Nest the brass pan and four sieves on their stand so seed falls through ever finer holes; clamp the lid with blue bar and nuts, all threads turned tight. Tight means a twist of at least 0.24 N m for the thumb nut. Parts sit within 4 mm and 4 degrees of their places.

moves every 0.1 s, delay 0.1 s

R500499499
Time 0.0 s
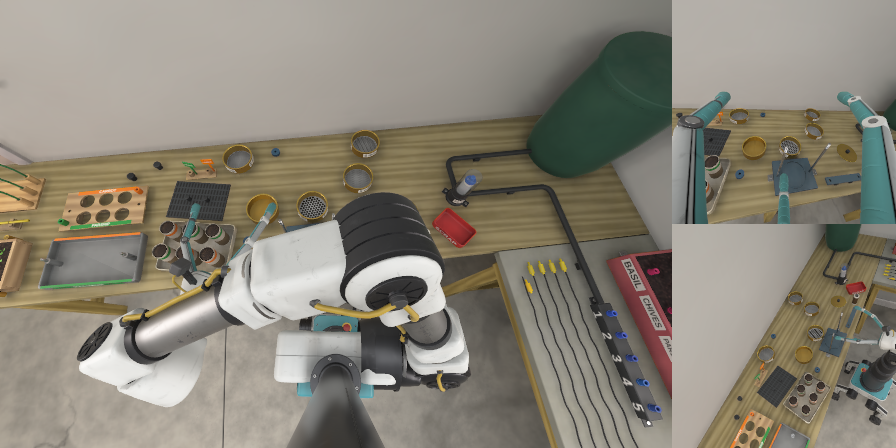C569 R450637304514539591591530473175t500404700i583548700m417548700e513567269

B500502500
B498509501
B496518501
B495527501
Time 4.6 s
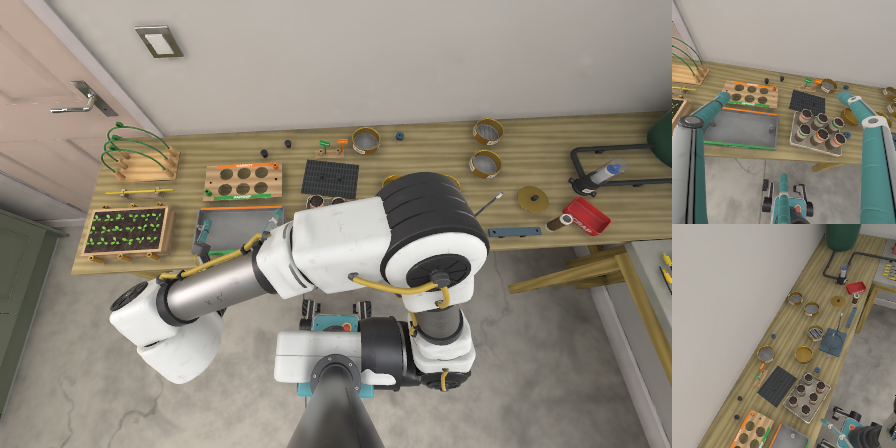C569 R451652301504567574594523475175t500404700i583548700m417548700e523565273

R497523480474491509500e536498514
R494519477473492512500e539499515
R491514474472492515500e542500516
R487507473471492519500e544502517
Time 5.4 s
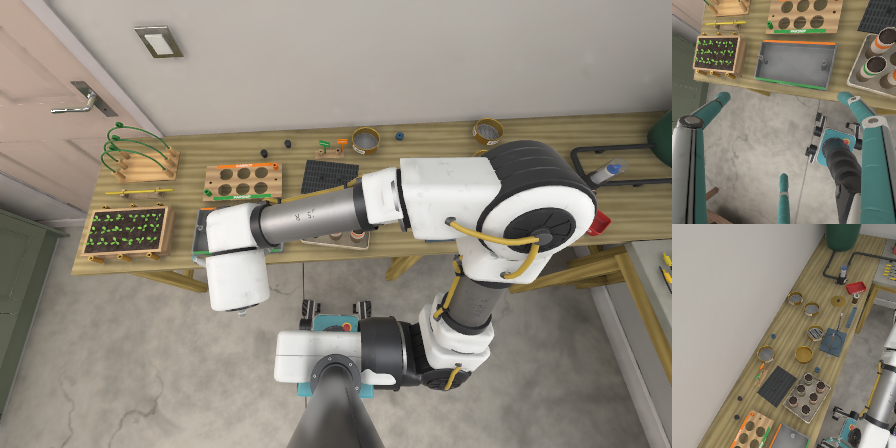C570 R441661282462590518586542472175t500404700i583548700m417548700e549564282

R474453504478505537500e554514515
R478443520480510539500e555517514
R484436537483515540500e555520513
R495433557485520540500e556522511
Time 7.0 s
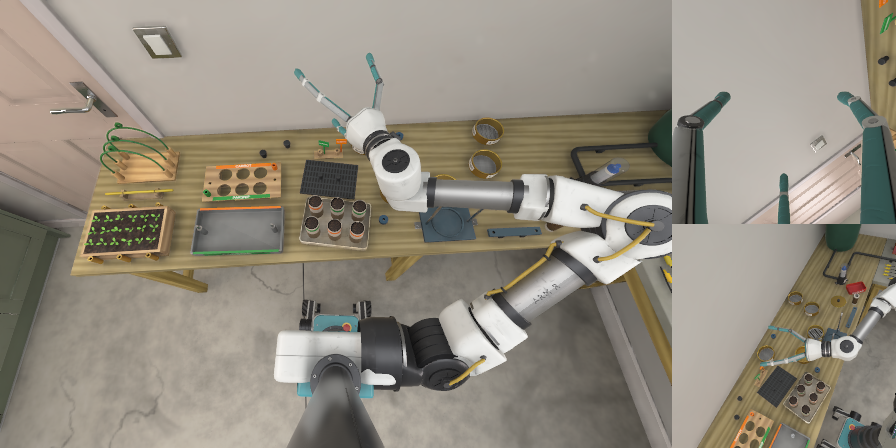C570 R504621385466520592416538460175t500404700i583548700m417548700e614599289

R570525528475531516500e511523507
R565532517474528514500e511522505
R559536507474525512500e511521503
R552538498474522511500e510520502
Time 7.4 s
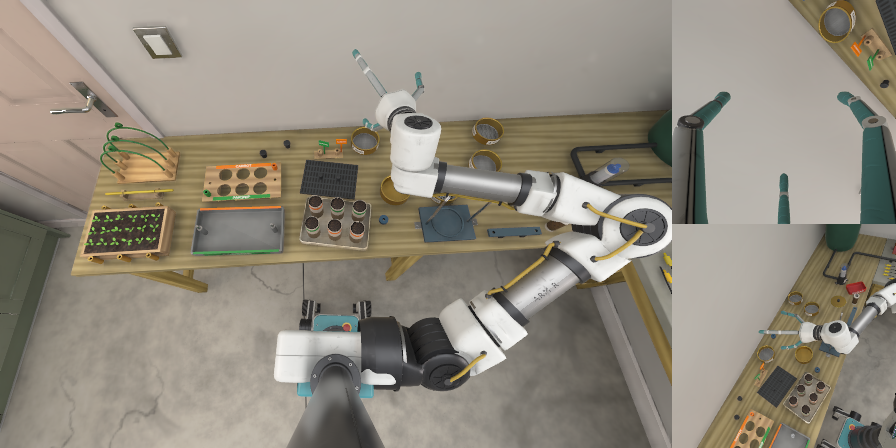C570 R531632395493545589402512486175t500404700i583548700m417548700e618607291

R545538491474519509500e510520502
R539536485475517508500e509518501
R532534480476514507500e508517501
R526530478478512506500e508514499
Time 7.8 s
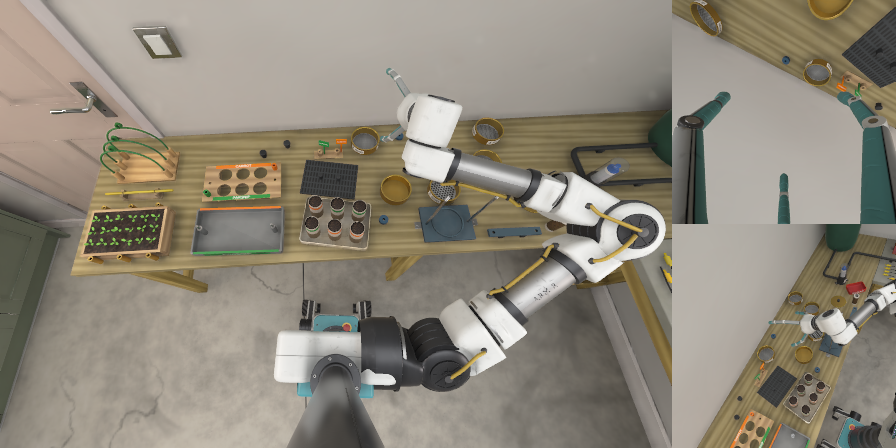C570 R548647391505570572400499507175t500404700i583548700m417548700e621613292

R521526477480509505500e507513499
R516521478482507505500e506512499
R511518479484506505500e506512499
R506513482487505505500e504510500
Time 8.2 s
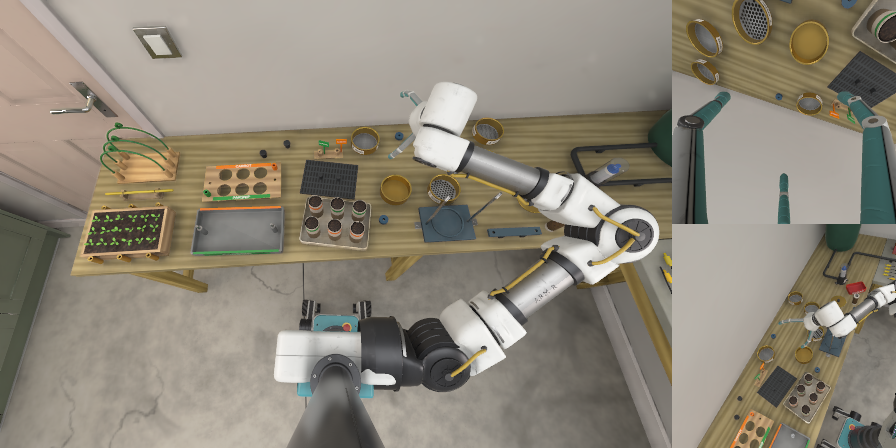C570 R556658382506585553402495518175t500404700i583548700m417548700e623618291

R502509485489504505500e503507500
R499506489492502504500e502505500
R498502492495501503500e502503499
R499501495497501501500e502504500
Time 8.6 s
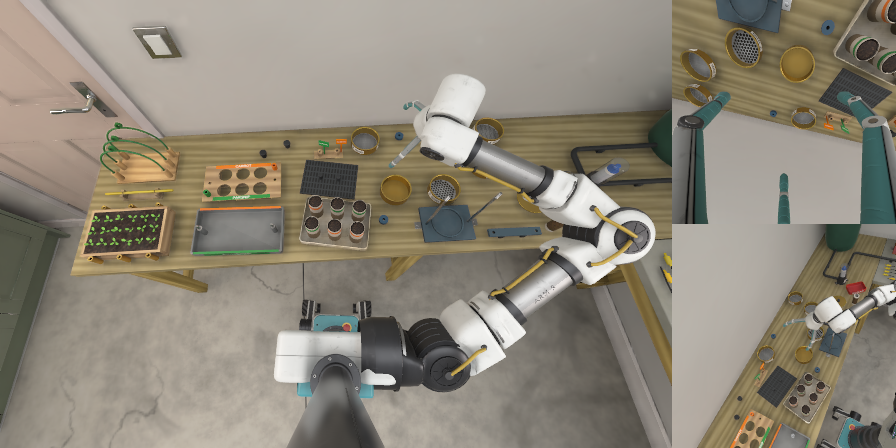C570 R557662377503591542403492523175t500404700i583548700m417548700e624620292

R499500497
hold
hold
hold
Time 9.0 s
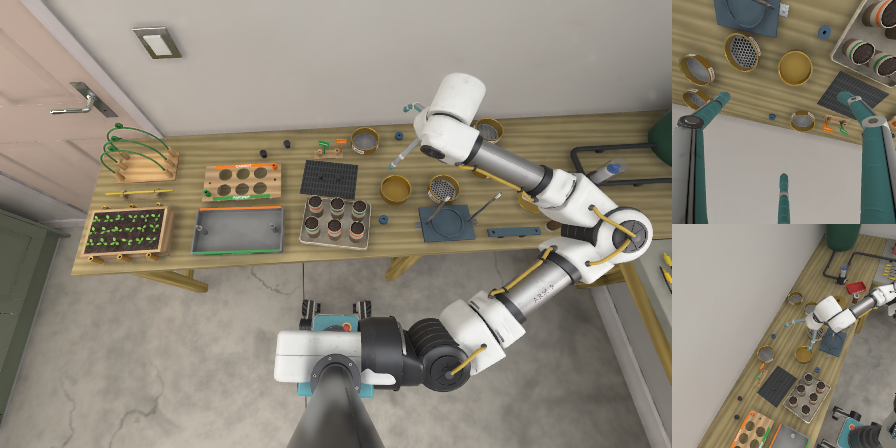C570 R557663376503592540403492524175t500404700i583548700m417548700e624621292

hold
hold
R497497498
hold
R497497498
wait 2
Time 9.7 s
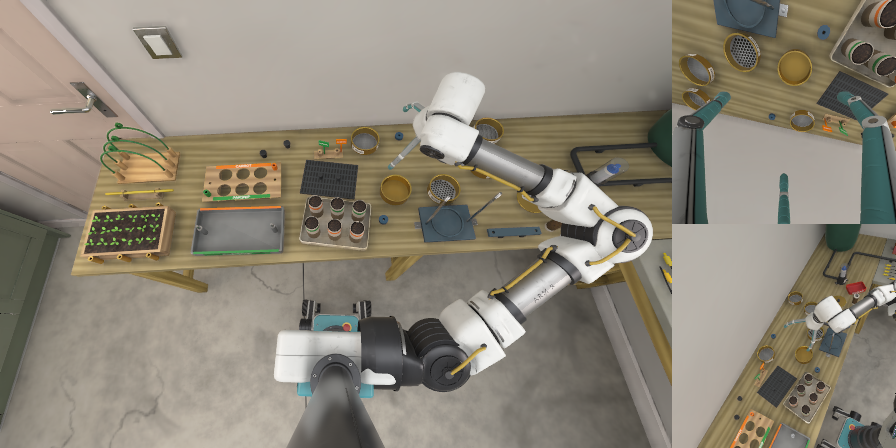C570 R557662376503592540403492524175t500404700i583548700m417548700e624620292

R498512499499500501500t500502500i498499500m502499500
R499527499498500501500t500508500i493496500m507496500
R499546499496499502500t500512500i490494500m510494500
R500555499495499502500t500511500i490494500m510494500e509524499
R500561499495500502500t500511500i490495500m510495500e508526500
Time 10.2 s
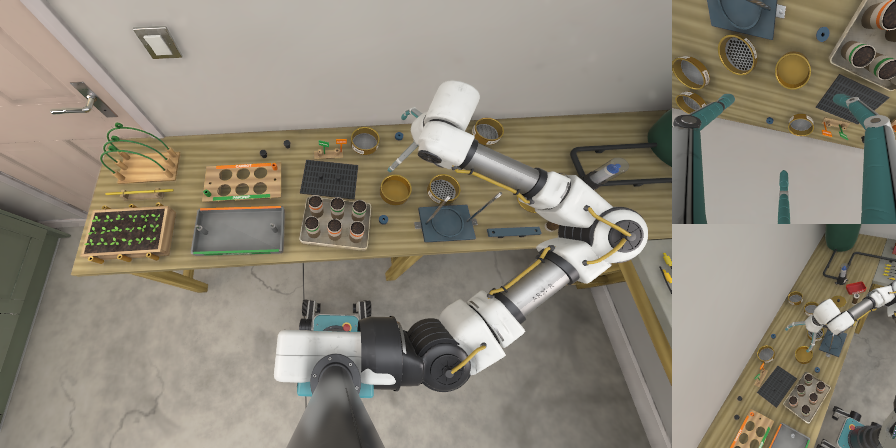C570 R556670376501593538403492524162t500413700i576544700m424544700e625624293

R499563498495500502500t500511500i490495500m510495500e507525500
R499564498495500502500t500510501i488493502m512493502e506527501
R500563499495499503500t500500499i500499500m500499500e505526501
R500563499495499503500t500502500i498499500m502499500e503525502
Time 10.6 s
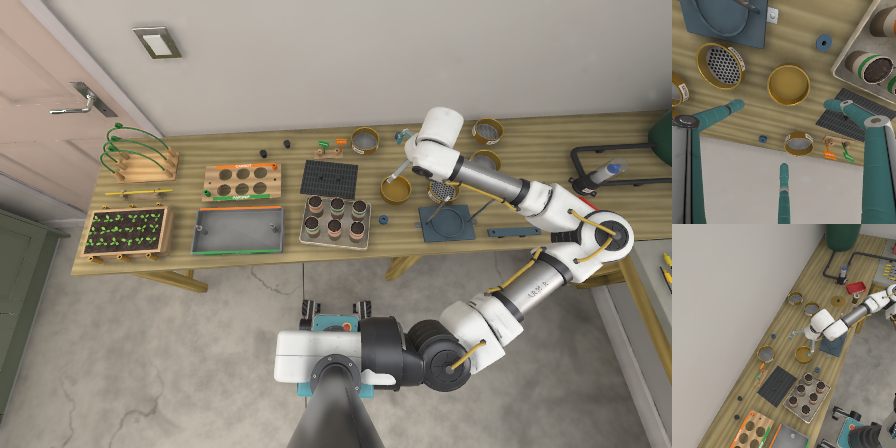C570 R556692375499595532403491524132t500427700i562536700m438536700e627632293

R500561499495499502500t500517501i480489500m520489500
R499554498495500502500t500501500i501501499m499501499
R499543499i507504499m493504499
R499526499498500501500
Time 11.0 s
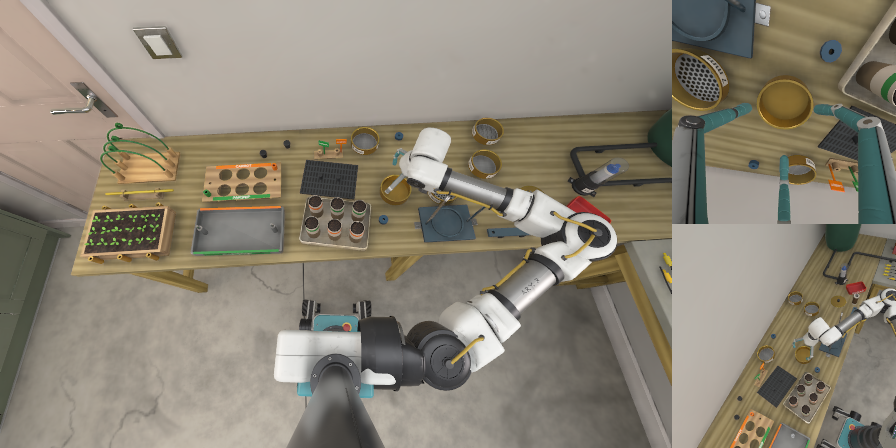C570 R556714375496597525403490524108t500437701i551530701m449530701e627640295

hold
hold
hold
hold
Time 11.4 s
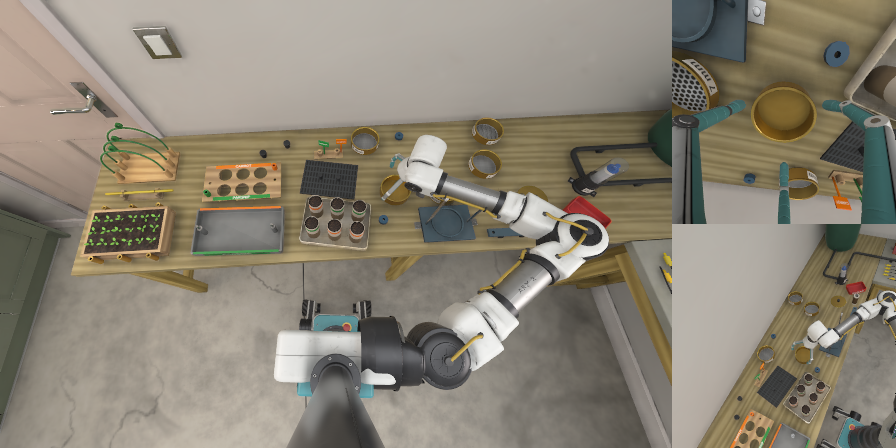C570 R556721375495597524404489524132t500428700i562536700m438536700e627643295

R499510499
R499522499
R499530499
R499529499
R499519499
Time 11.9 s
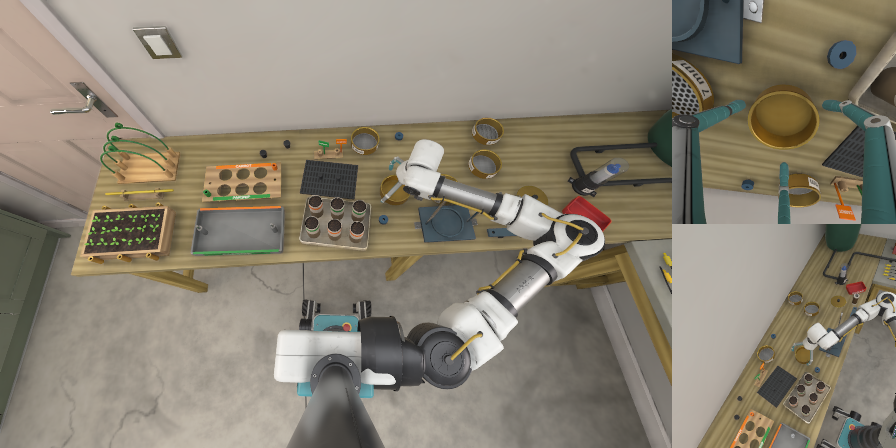C570 R556727375495597523404489524132t500428700i562536700m438536700e627646296

hold
hold
hold
hold
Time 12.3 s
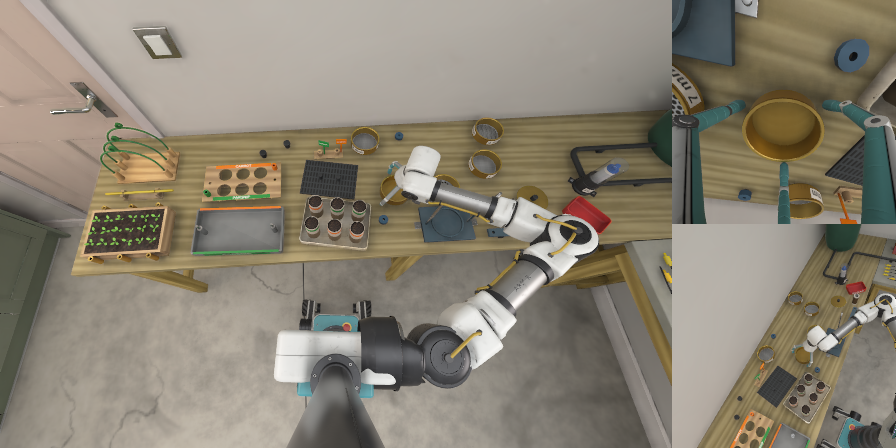C570 R556732375495597524404489524132t500428700i562536700m438536700e627648296

R499499499
hold
R500499499
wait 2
R499499499
Re500498500
hold
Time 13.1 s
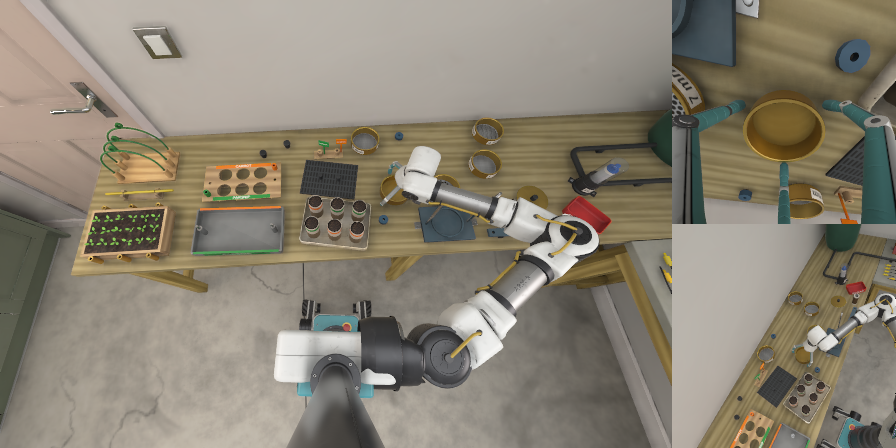C570 R557732375495597524404489524132t500428700i562536700m438536700e627649296

Rt500503500i499499500m502499500
Rt500508500i494496500m506496500
Rt500512500i491494500m510494500
Rt500512500i490494500m510494500
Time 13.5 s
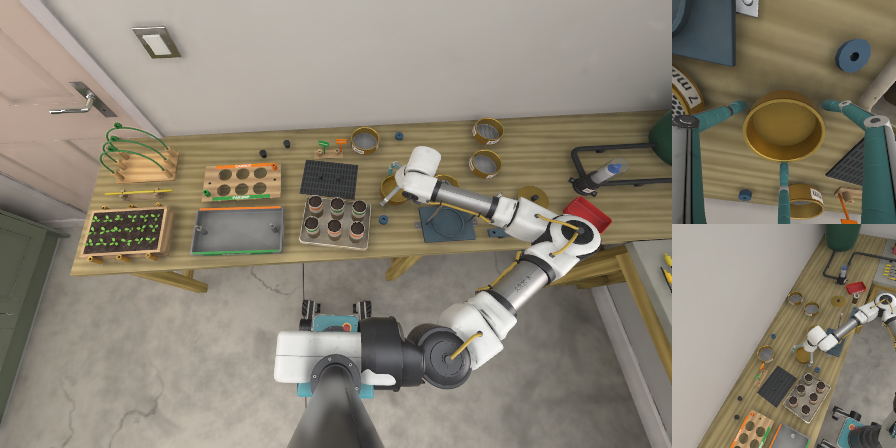C570 R557732374495597524404489524126t500432700i560535700m440535700e627647296

Rt500505500i491495500m499500500
Ri496498500m504498500
Rt500508500i490494500m512493500
Rt500514500i484490500m521488500
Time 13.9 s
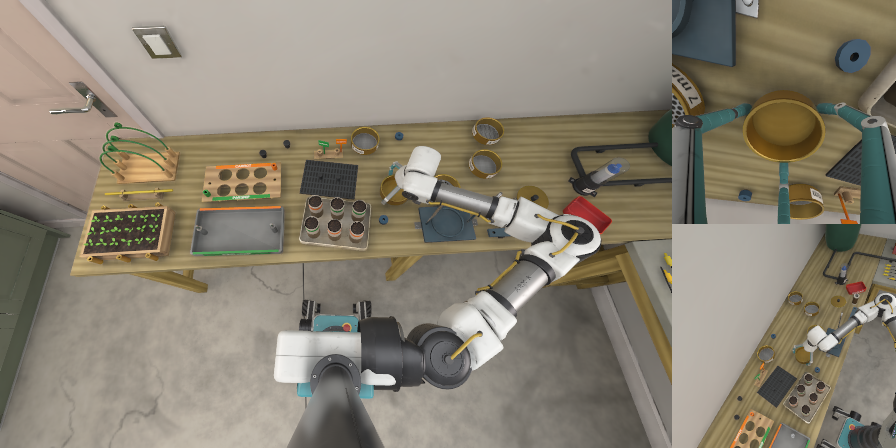C570 R556732374495597524404489524112t500439699i554531700m444532700e627647296

R499496499t500515500i482489500
R499484499
R499469499i481490499m518489499
R499451499
R498439499e501475496
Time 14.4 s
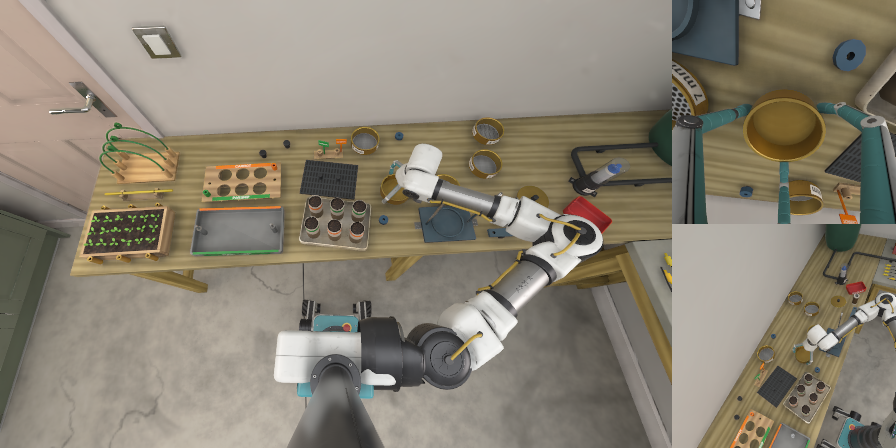C570 R557728374495597523404489524110t500440699i554531700m446531700e627646295

R499432499e500473495
R499430498e499471495
R504432495
R509434491
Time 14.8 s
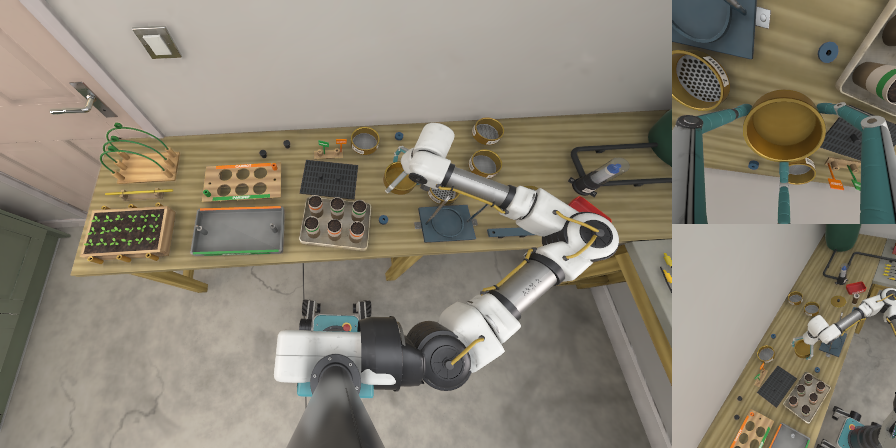C570 R557707375495597524404489524110t500440699i554531700m446531700e627637294

R519438485
R526442479
R534448474
R539454470
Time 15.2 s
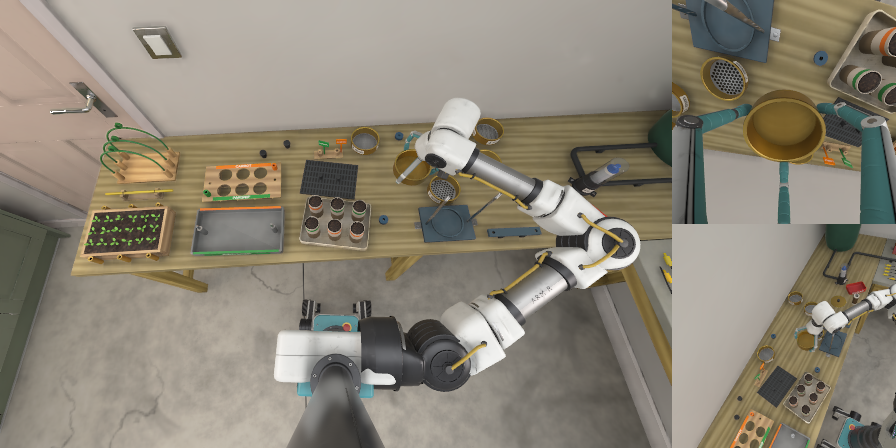C570 R562686371495597524404489524110t500440699i554531700m446531700e629631289

R543461467e520499459
R546466465
R548470464
R549474463
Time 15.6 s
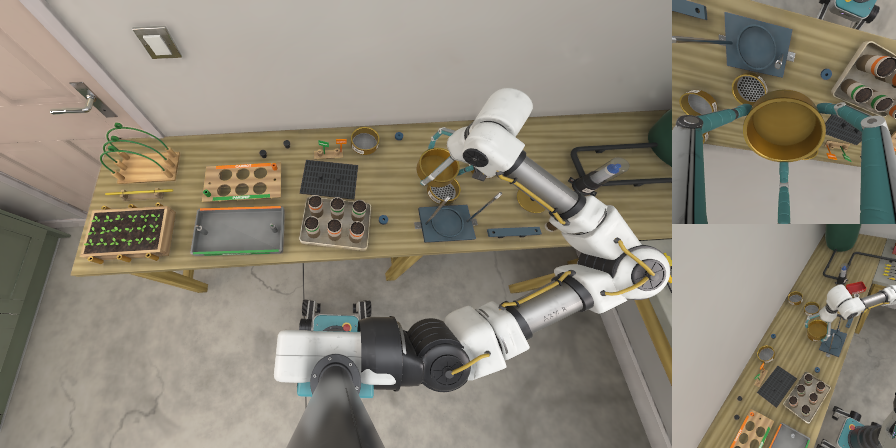C570 R577671360495597524404489524110t500440699i554531700m446531700e636630275

R550482462
R548491463
R538506470
R526517479
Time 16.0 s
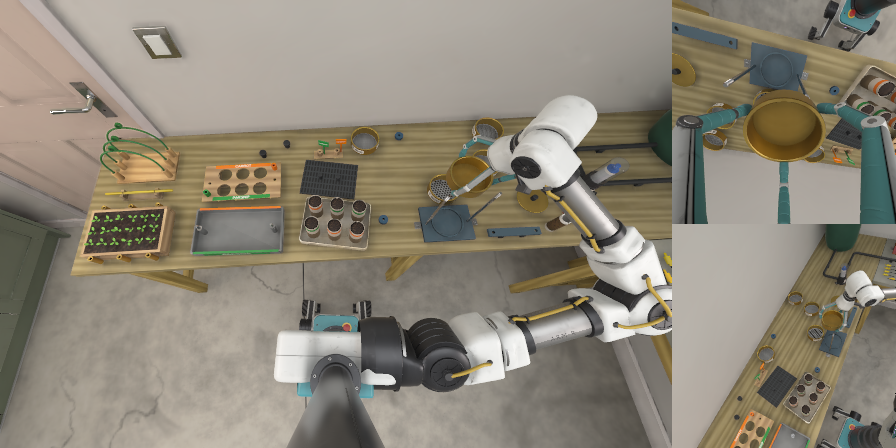C570 R594665348494597524404488524110t500440699i554531700m446531700e641636261

R512517489
hold
hold
hold
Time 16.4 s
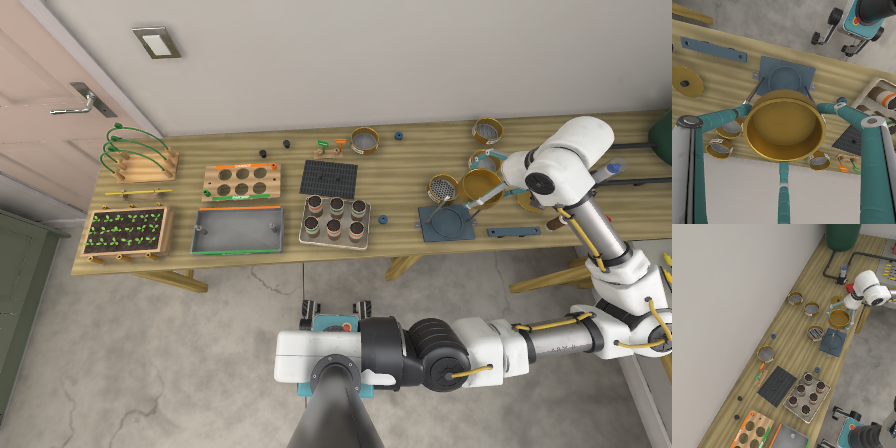C570 R601670342495597524404489524110t500440699i554531700m446531700e643641253

hold
R499511499
R499526500
R499544499
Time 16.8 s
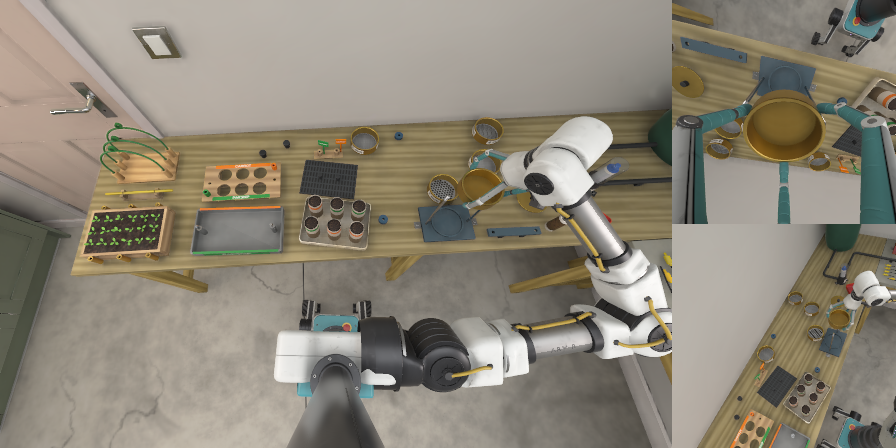C570 R601671343495597524404489524110t500440699i554531700m446531700e643641253

R499554499
R499560499
R499562499
R499562498
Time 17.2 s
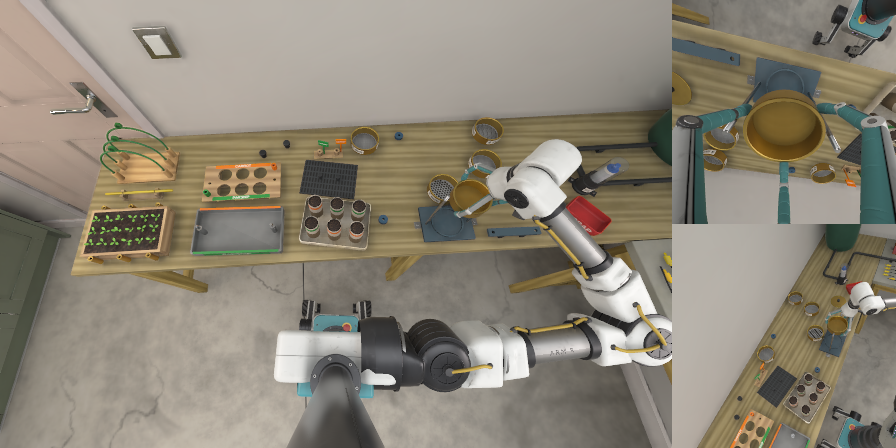C570 R601689343495597523404489524110t500440699i554531700m446531700e644646248

R498562498
R499561498
R498558499
R499549499
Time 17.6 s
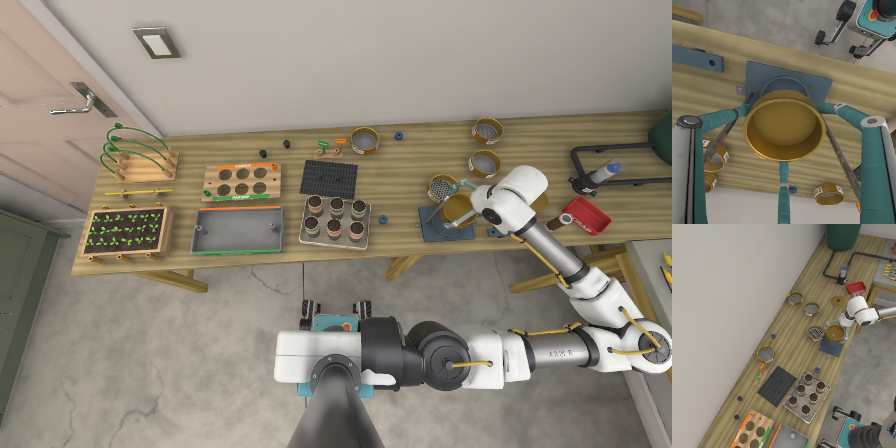C569 R601711343495597523404489524110t500440699i554531700m446531700e645650244

R499539498
R499526498
R499517498m519490499
R499508499
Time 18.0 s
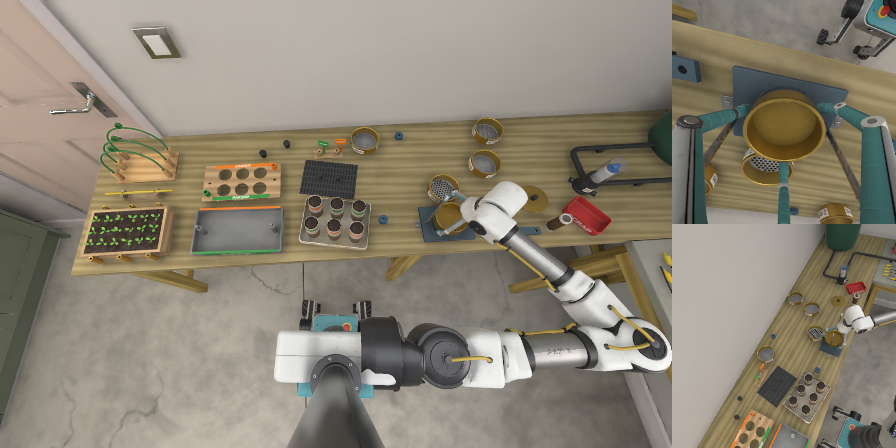C570 R601727343495597523404489524110t500440699i554531700m446531700e645652243

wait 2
Rt500510500i486493500m514492500
R499499499t500503500i495497500m505497500
Rt500499500i501500500m499500500
R499496499t500499500i501500500m499501500
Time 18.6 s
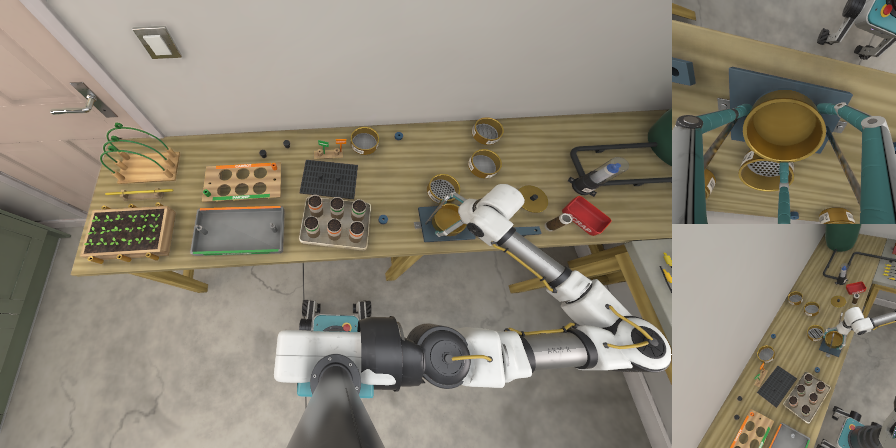C569 R601729343495597523404489524112t500439699i554531699m445532700e645652243

R499484499t500498500i502501500m499501500
R498467499t500498500i502501500m499501500
R498449500t500493500i504503500m495503500
R498438499t500490500i507504500m492504500
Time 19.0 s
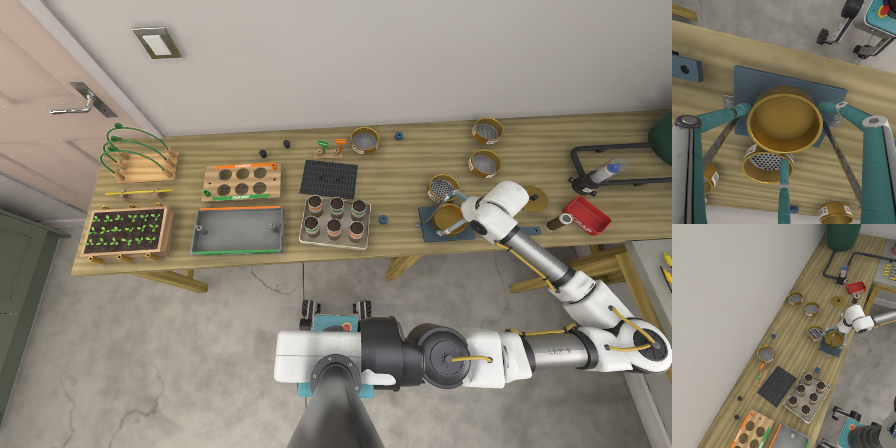C569 R601722343495597524404489524117t500437699i557533699m444533700e645652243

R499432499i505503500m495502500
R499430499t500497500m498501500
R499429499
R498429500
